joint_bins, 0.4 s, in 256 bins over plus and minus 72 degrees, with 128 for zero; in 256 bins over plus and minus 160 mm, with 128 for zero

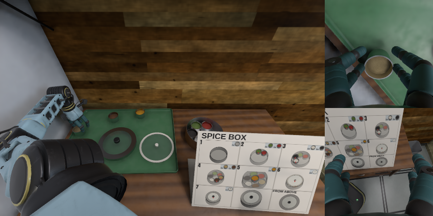R joints 9 55 6 141 -112 80 -82, 442 -199 296, 60 43 -67, 61 -79 4, 112, tips 19 -66 131, 19 66 131, -19 66 131, -19 -66 131. L joints -43 54 57 64 -115 84 -129, 158 732 49, 5 2 -100, 25 -97 0, 43, tips 19 29 131, 19 -29 131, -19 -34 132, -19 35 131. Torso joints 730. Base. Head 45 42. Camera 110 60 637, 52 52 -67, 71 -71 0

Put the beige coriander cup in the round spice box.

128 128 128 128 128 128 128 255 128 128 128 128 128 128 128 128 128 128 128 128 123 128 137 134 129 135 130 112 128 130 128 128 126 128 128 128 128 128 128 128 128 128 128 128 128 128
